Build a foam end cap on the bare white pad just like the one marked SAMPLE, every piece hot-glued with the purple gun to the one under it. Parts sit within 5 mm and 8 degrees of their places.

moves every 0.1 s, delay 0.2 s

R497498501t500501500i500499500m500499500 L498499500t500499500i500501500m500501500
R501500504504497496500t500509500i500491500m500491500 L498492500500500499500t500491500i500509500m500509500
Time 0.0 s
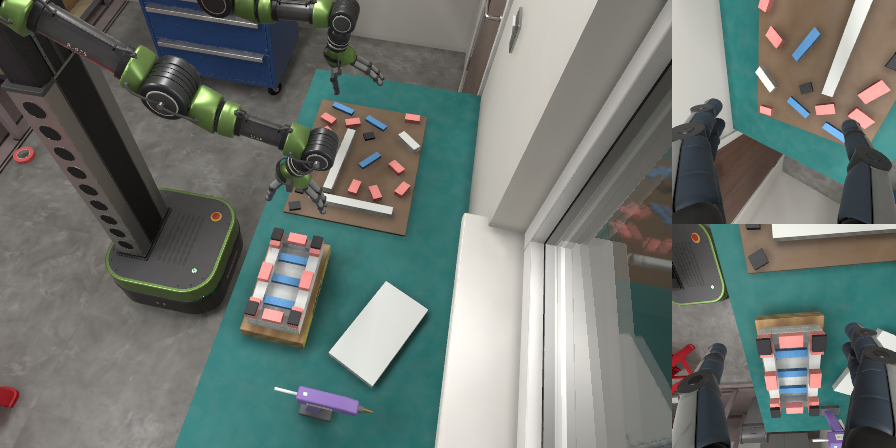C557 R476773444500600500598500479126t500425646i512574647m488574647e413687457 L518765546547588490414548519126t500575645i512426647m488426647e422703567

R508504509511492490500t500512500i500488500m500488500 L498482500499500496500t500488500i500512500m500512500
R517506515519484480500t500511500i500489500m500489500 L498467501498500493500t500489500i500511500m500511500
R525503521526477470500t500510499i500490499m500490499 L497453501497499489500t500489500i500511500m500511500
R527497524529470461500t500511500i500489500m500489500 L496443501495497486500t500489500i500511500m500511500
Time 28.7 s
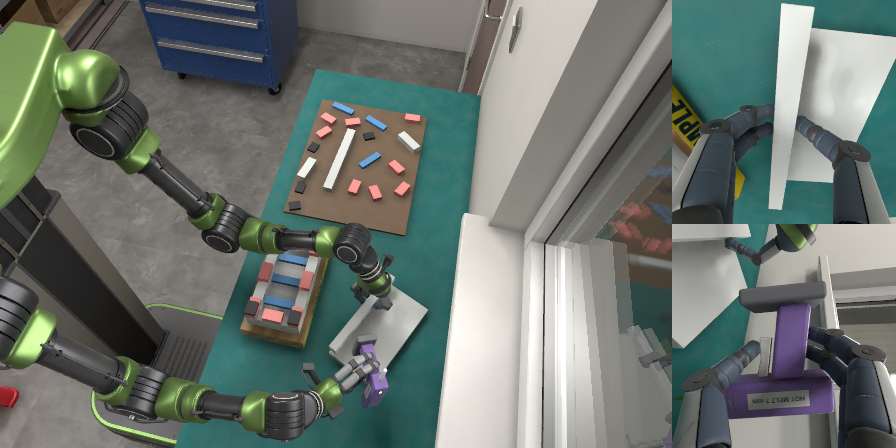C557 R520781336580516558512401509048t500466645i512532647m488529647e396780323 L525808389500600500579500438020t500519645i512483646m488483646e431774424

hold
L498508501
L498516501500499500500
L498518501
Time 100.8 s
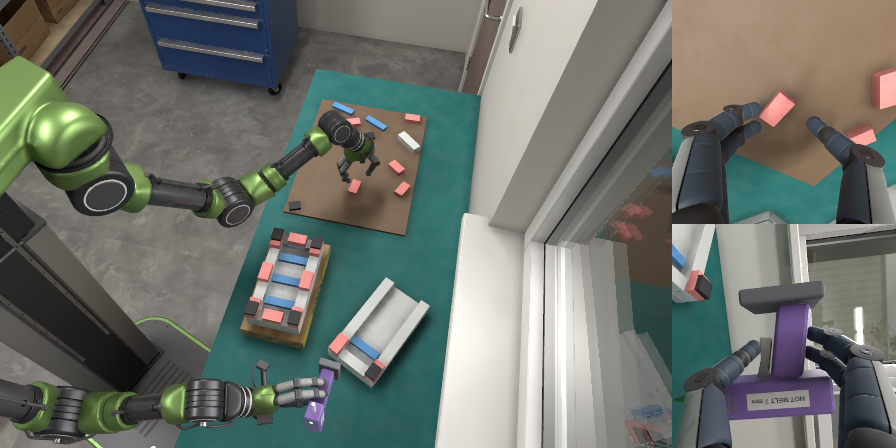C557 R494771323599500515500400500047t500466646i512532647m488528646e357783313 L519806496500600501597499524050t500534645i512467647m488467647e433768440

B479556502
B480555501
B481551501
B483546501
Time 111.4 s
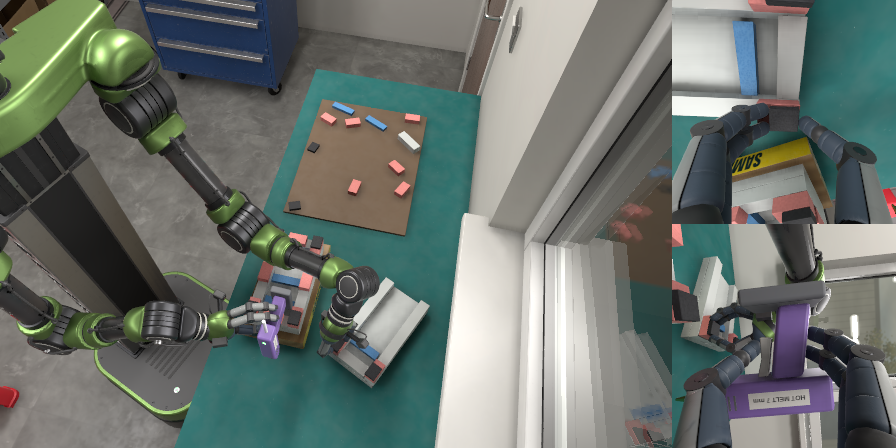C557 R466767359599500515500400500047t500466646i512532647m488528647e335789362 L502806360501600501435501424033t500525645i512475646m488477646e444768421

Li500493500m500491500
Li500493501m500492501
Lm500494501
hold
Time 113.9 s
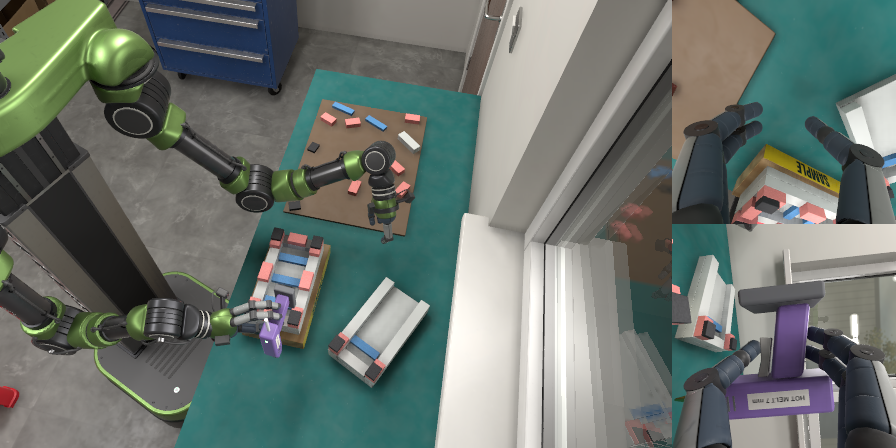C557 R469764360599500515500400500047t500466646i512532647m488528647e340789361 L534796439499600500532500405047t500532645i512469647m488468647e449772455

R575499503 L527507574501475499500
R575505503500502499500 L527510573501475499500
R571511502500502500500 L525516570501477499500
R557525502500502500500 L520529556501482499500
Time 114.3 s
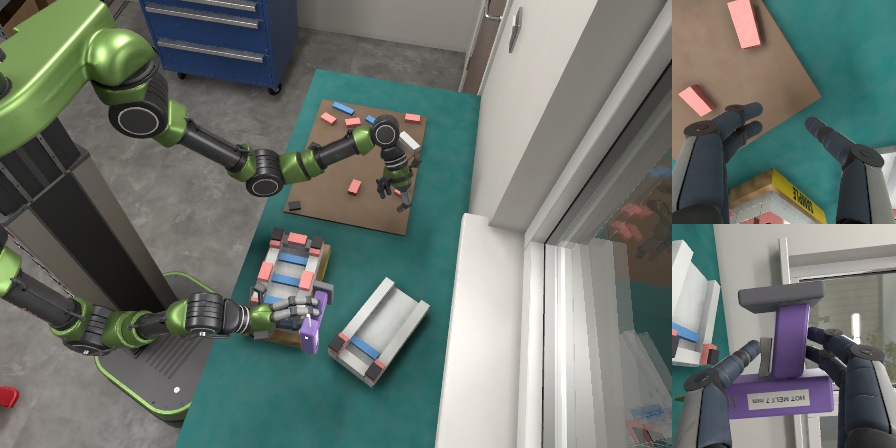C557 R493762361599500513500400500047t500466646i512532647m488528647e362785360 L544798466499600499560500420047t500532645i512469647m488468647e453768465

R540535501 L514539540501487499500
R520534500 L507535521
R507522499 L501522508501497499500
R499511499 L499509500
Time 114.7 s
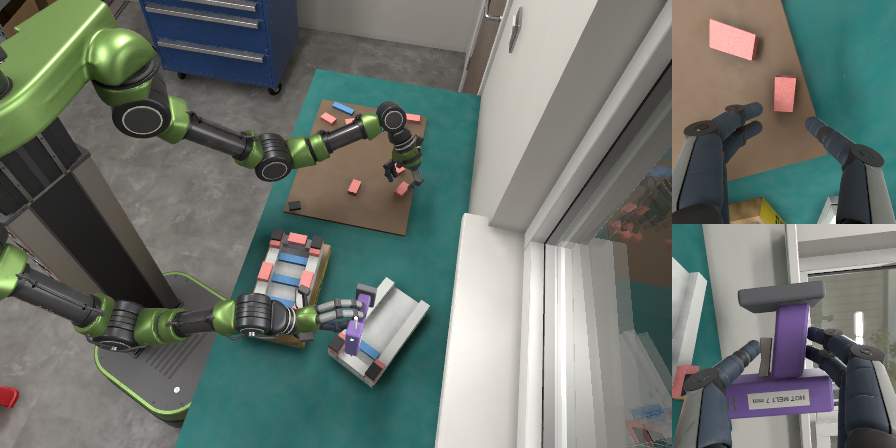C557 R515770362599500511500400500047t500466646i512532647m488528647e377779360 L553807487499600499578500437047t500532645i512469647m488468647e457763474

hold
R498500500
hold
hold
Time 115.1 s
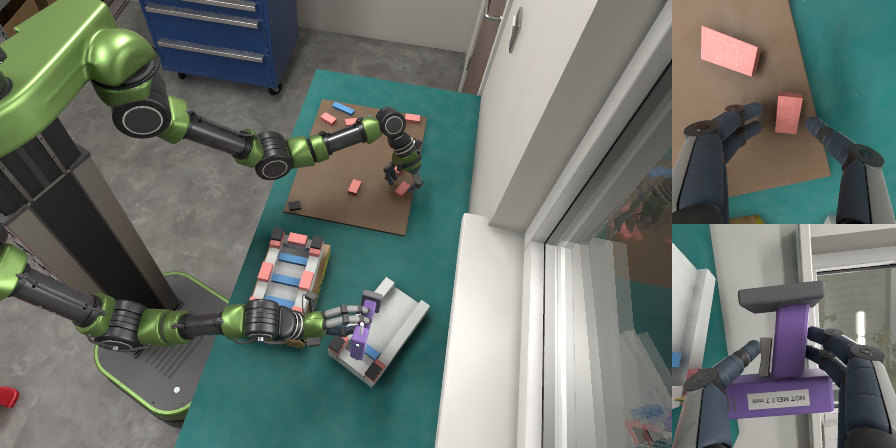C557 R517776361599500511500400500047t500466646i512532647m488528647e378779360 L553813489500600500579500439047t500532645i512469647m488468647e457763474

hold
hold
L498498499
R497498499 L498498498
hold
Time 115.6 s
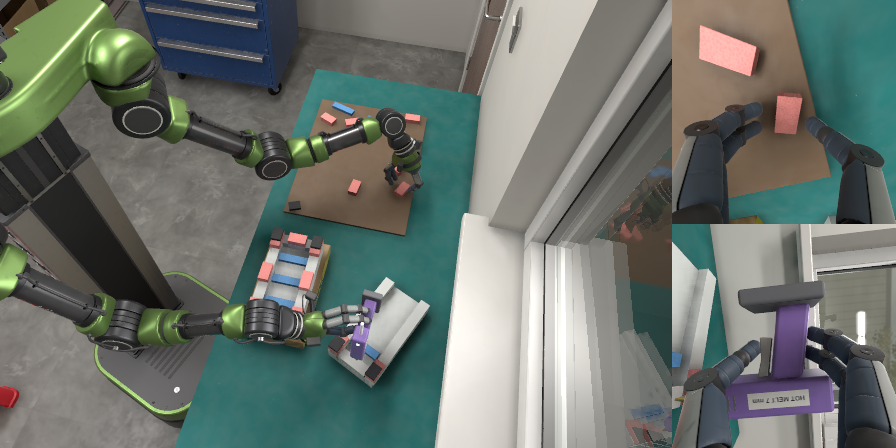C557 R517776362599500511500400500047t500466646i512532647m488528647e378779360 L553814489500600500579500439047t500532645i512469647m488468647e457763474

R498499499
hold
hold
hold
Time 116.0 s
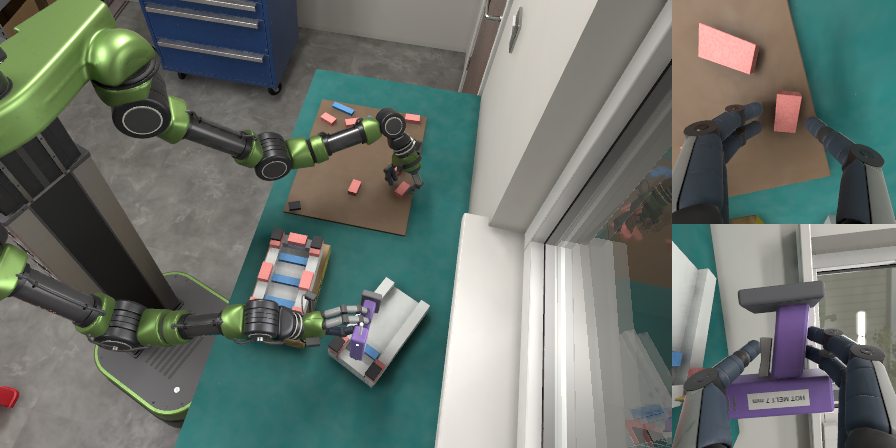C557 R517776361599500511500400500047t500466646i512532647m488528647e377779360 L553813489500600500579500439047t500532645i512469647m488468647e457763474

R499503500t500509498i500495499m500495498 L500504500t500492501i500509500m500509500
R499508501t500513497i500492499m500492498 L501510499500501500500t500489501i500512500m500512500
R499511501t500513497m500492498 L501512499t500498500i500502499m500502499
R498509501m500492498 L500509499t500495499i500505499m500505499
R496504502 L500504500t500496500i500504500m500504500
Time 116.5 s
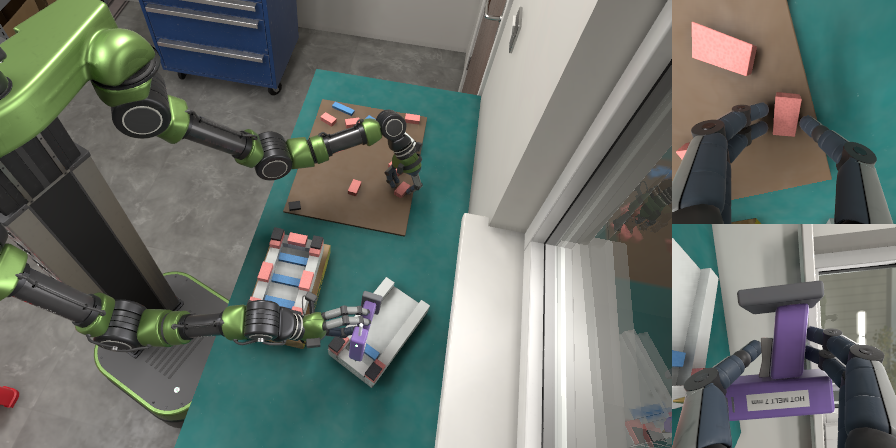C557 R517778362599500511500400500043t500468645i512530647m488527646e377779360 L554816489499600500579500439031t500525646i512477647m488476647e457763474

R493501504 Lt500495499i500504499m500504499
R492499505 Lt500493498i500505499m500505499
R492498505 Lt500491497i500507498m500507498
hold
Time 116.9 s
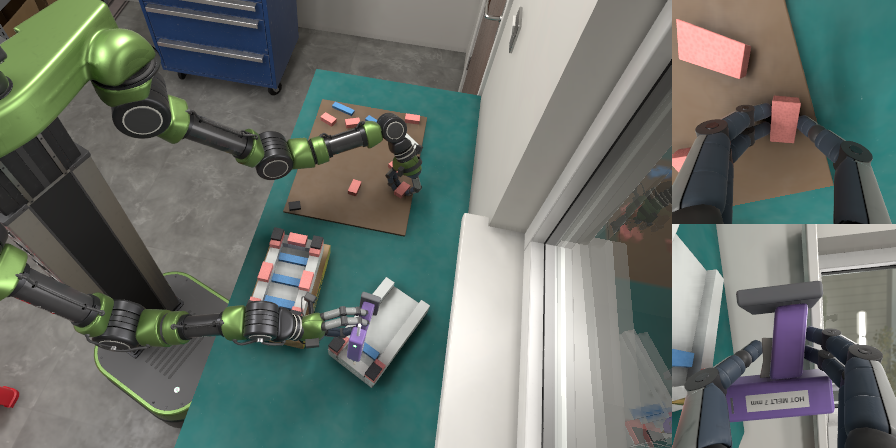C557 R517780362599500511500400500042t500469645i512530647m488526646e376780360 L554818489499600500579500438026t500522646i512479647m488479647e458762474

Li500507498m500507498
R498499500
Lm500505499
Lt500495499i500504499m500504499
Rt500509498m500494499 L498497500t500497500i500503500m500503500
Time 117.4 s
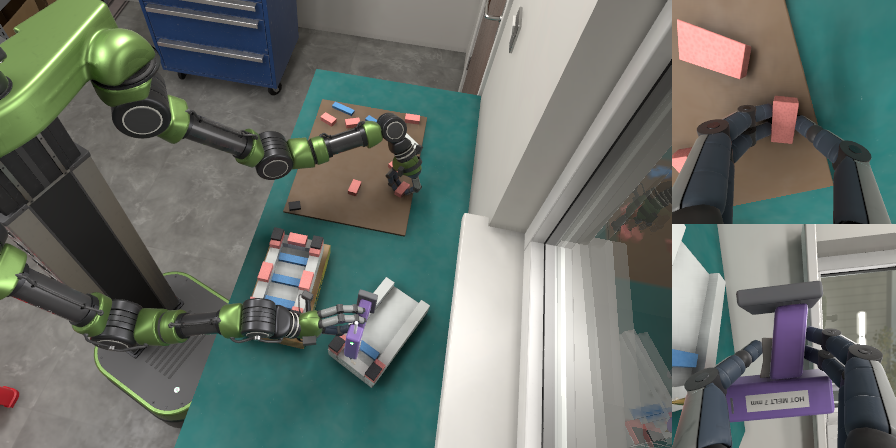C557 R515780364599500511500400500042t500469645i512530647m488526646e375780360 L554818489500600500579500438021t500519644i512481646m488481646e458762474

Rt500507499i500496499m500495499 L498491500t500498500i500502500m500502500
Rt500506499i500497499m500496499 L497483498500501499500t500499500
R499496500t500505499m500497499 L495469489500510498500t500497499i500503499m500503499
R499493500i500497499 L492460478501520495500t500498499
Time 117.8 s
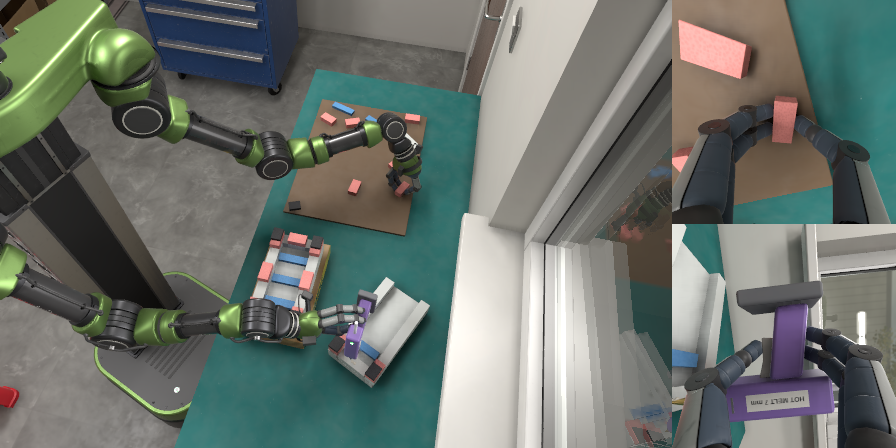C557 R515780364599500511500400500042t500469645i512530647m488526646e375780360 L554818489500600500579500438020t500518645i512482646m488482646e457762474

R498488499t500505499i500498499m500497499 L487463465503533492500
R498486499i500498500 L483474454505543488500t500498500i500502500m500502500
R496482496m500497500 L481484448507549485500
R495481492m500497500 L481490446508551483500
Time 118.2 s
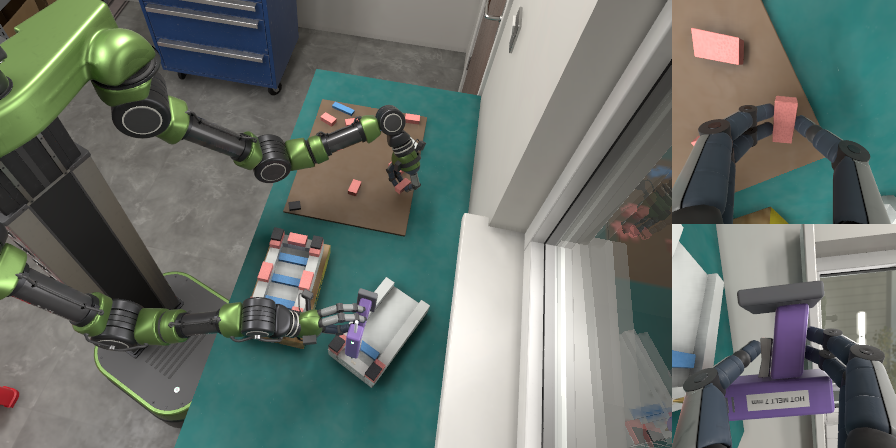C557 R515778364599500511500400500046t500467645i512531646m488527646e375780360 L552806483505600501565497424020t500519645i512482646m488482646e456765472

R491483485 L481493446510551482500
R488488479 L481495446512550480500
R486492475 L481496447515549478500t500499500
R485495473t500505499 L481497447516548477500i500501500m500501500
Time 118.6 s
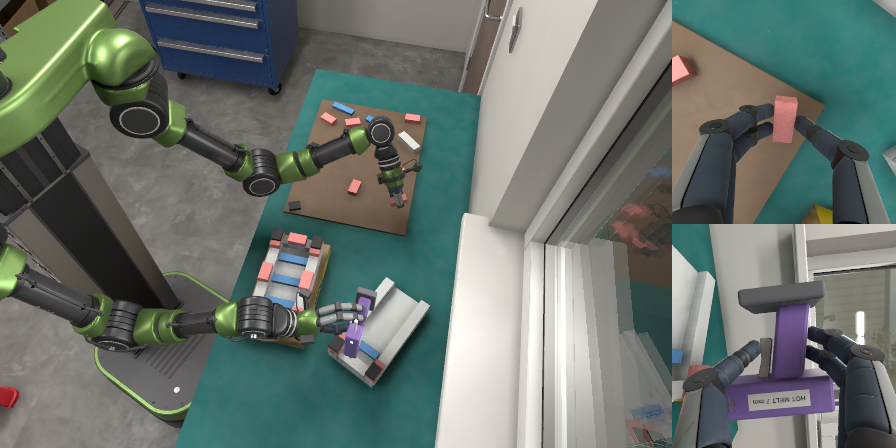C557 R514773362599500511500400500047t500466645i512532647m488528647e375780360 L547802467523597502517498402020t500519645i512482647m488482647e449771465

R485496473 L481497447518546476500
R485498474500499499500 L481498448520545476500t500499500
R486498474 L481498448522544477500
R486499474 L481498447524543478500i500501500
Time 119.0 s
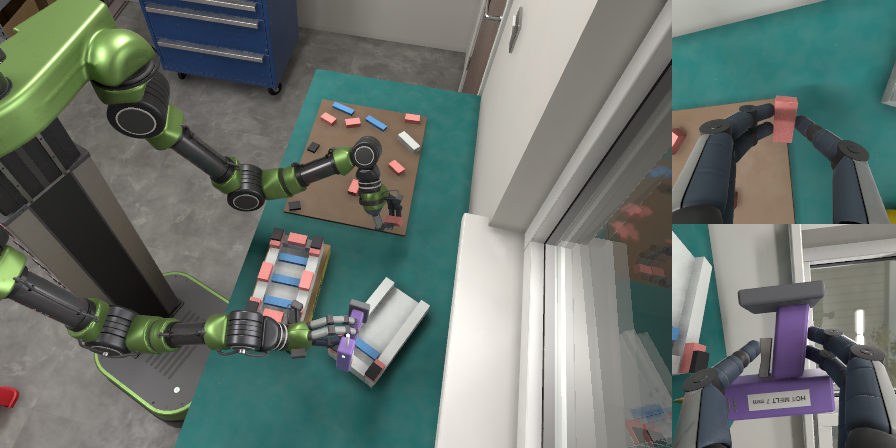C557 R509770352599500511500400500047t500466645i512532647m488528647e372781357 L541800446552585497456524414021t500519646i512482647m488482647e439778457

R486498473 L481498446525543479500m500501500
R485499473 L481499446527542480500
R485500473m500497499 L482499446528541482500
R485501474 L482499445529540484500
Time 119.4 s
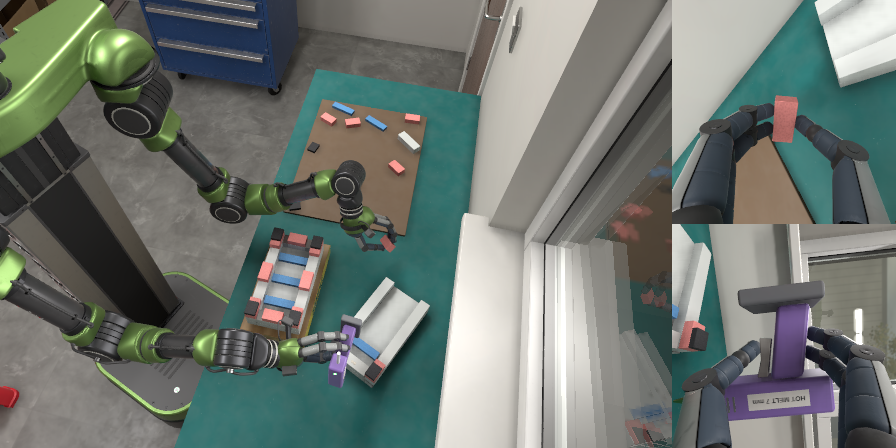C557 R504770343599500512500400500047t500466645i512532647m488528647e369782354 L535799427570570486432559457021t500520646i512482647m488482647e429783451

R485501474 L482498445531539486500m500501499
R486501474 L482498445532539488500t500499499
R486502474500501500500 L483498445532540491500
R486503474 L484498445533540494500
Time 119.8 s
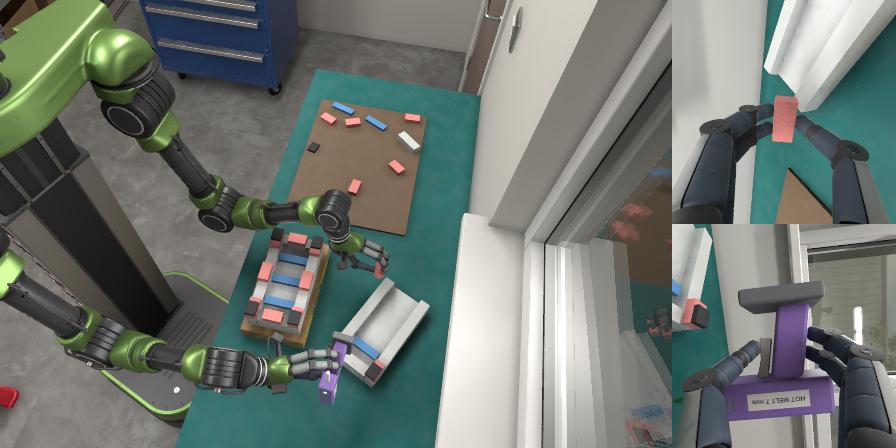C557 R500771335599500512500400500047t500466645i512532647m488528646e366783352 L530799410574563475437577508021t500520646i512481647m488481647e424784445

R485504474 L484498445534540497500
R486505474 L484499446534541499500t500498500
R486508475 L484499446534542503500t500497500i500502499m500502500
R487510476 L485499447534543506500
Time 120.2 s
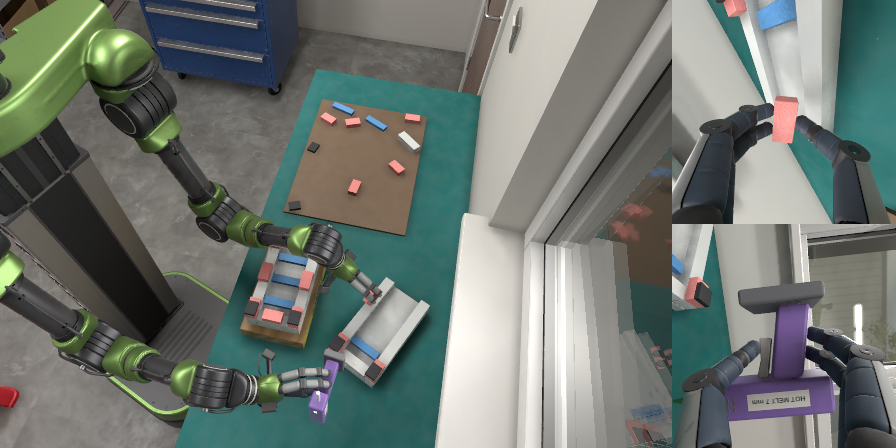C557 R495772324599500511500400500047t500466645i512532647m488528646e364784349 L524799387564569466468564569022t500520645i512481647m488481646e425782436

R488514479 L486499448533544510500
R490518483 L486500449532544513500t500498499
R493521489 L487502451531544517500t500499499m500501499
R496522494 L488505455529542519500i500501500
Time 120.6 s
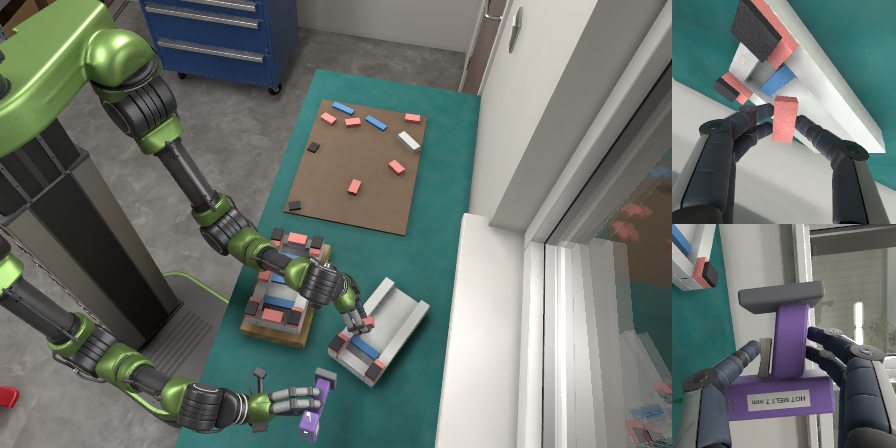C557 R490776315599500511500400500047t500466645i512532647m488528646e362784348 L518800368542586470510528595021t500519646i512482647m488481647e432775422

R498517498 L491508466524532519500
R498512500 L494511478518521516500m500501500
R499505501 L496512490510510511500t500497499i500503499m500502500
L498511498
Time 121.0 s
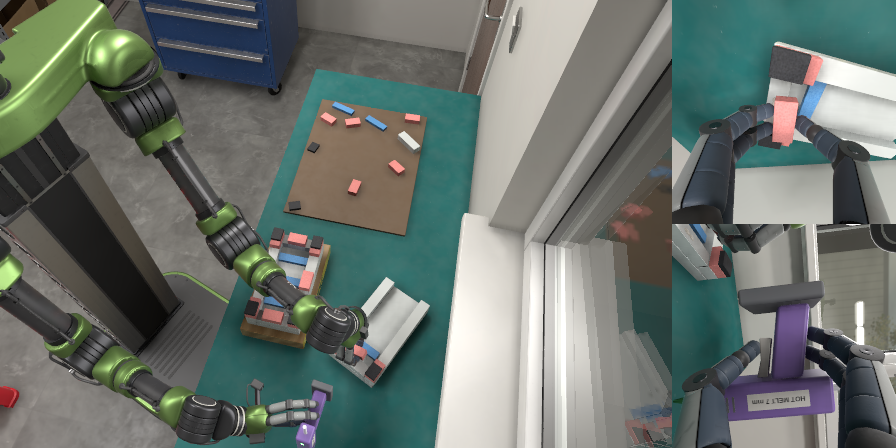C557 R489784312599500511500400500047t500466645i512532647m488528646e360785348 L514802352510599491554502584021t500520645i512481647m488481646e440761405

L499507501m500503499
hold
hold
hold
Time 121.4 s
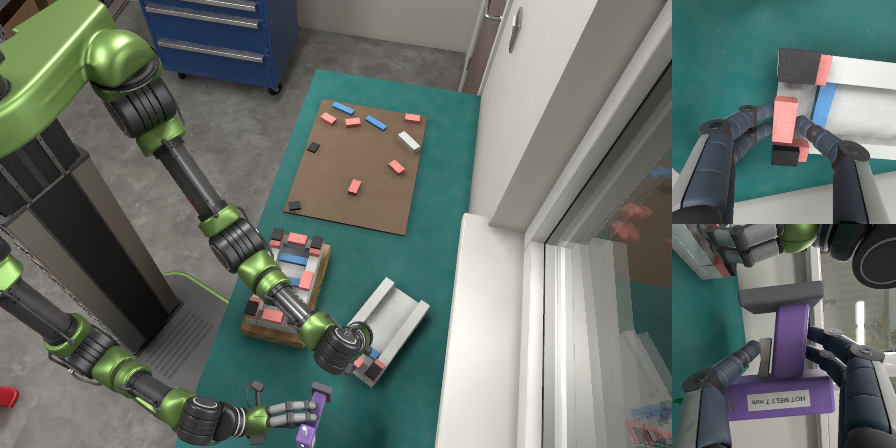C557 R489785312599500511500400500047t500466645i512532647m488528646e359785348 L513806350500600500561500579021t500519645i512482647m488482647e444754400

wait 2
L499499502
R500499502 L499500503
R500499503 L500500503
hold
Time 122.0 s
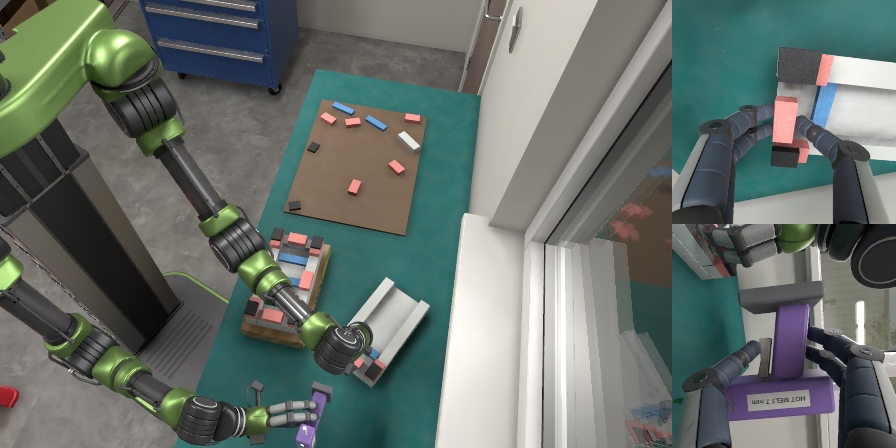C557 R489785312599500511500400500047t500466645i512532647m488528646e359785348 L513806350500600499561500580020t500519645i512482646m488482646e444754400

hold
hold
L500502501500501500500
L500505500500502500500
L500508501
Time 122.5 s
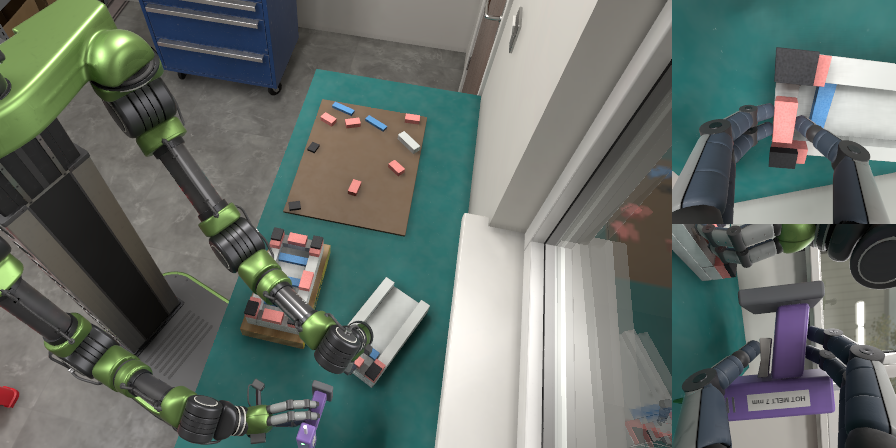C557 R489785313599500511500400500047t500466645i512532647m488528646e359785348 L513807350500600499561500580020t500519645i512482646m488482646e444755401

L500508501
L499506501
hold
hold
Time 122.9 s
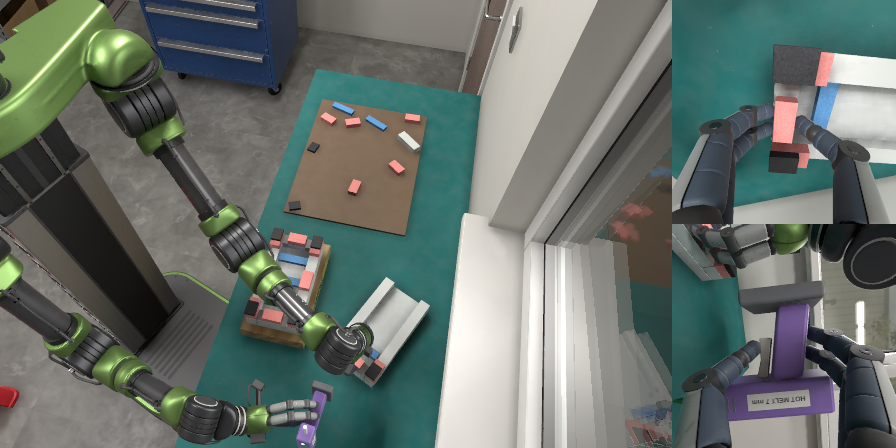C557 R489785312599500511500400500047t500466645i512532647m488528646e359785348 L513809350500600499562500578020t500519645i512482646m488482646e444755401

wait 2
Lm500501500
Lt500499500i500501500
Lt500501500i500499500m500499500
Lt500502500i500498500m500498500
Lt500504500i500496500m500496500
Lt500505500i500495500m500495500
Lt500507500i500492500m500493500
Lm500494500
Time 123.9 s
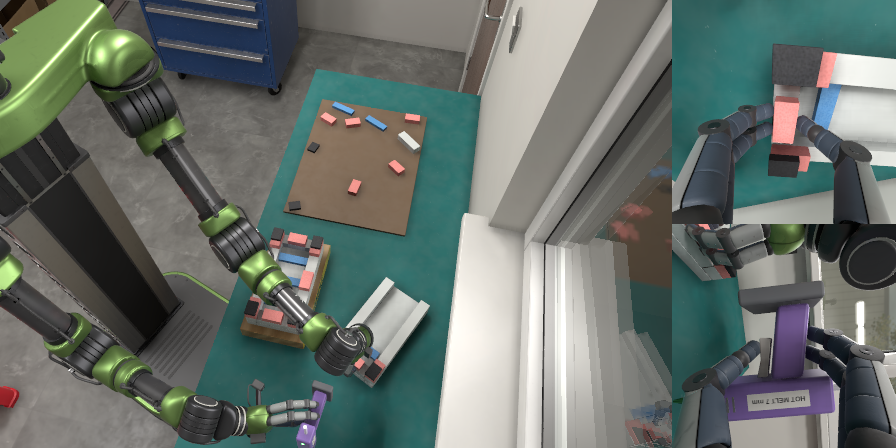C557 R489785312599500511500400500047t500466645i512532647m488528646e359785348 L513810350500600499562500579024t500522645i512481646m488480646e444755401

hold
hold
hold
hold
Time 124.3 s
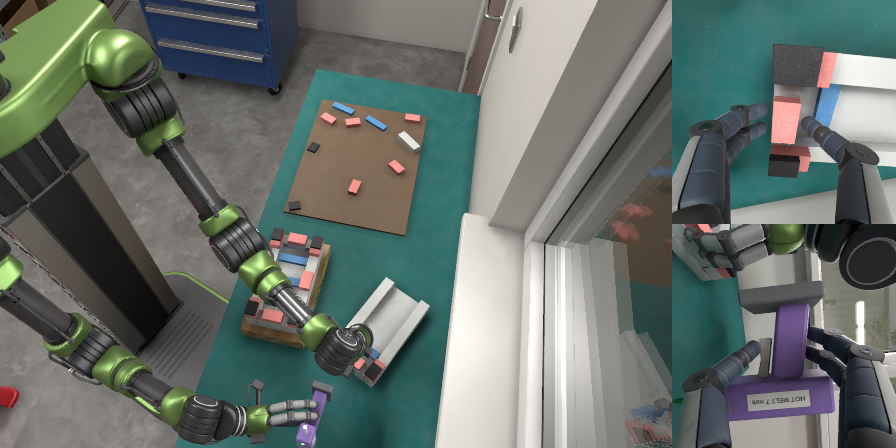C557 R489785312599500511500400500047t500466645i512532647m488528646e359785348 L513810350500600499562500578039t500528645i512473646m488473646e444755401

L499498501
L499492501
L499484503
L499475514
L499472530500501500500
L498477551500502500500
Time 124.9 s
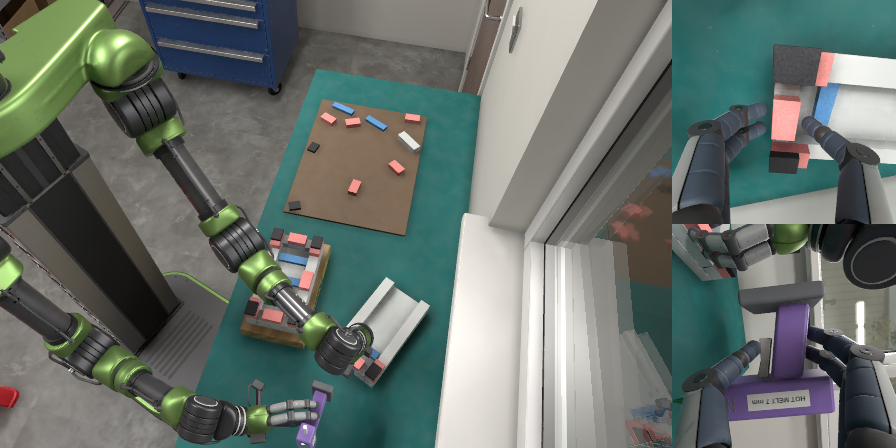C557 R489785312599500511500400500047t500466645i512532647m488528646e359785348 L513808350500600499562500578039t500528645i512473646m488473646e444755401

L498485568
L497492578501502500500
L498496582
L497497582
